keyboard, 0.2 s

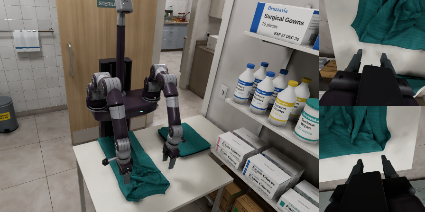R -90 888 813, 5 100 5, 49 2 -87, 56. L 143 887 939, -6 100 -2, -49 -1 87, 56. Base. Camera 1815, 5 48 87, 99 -10 0

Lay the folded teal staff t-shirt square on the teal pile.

R> d13 f18 s11 L> d2 f18 s19
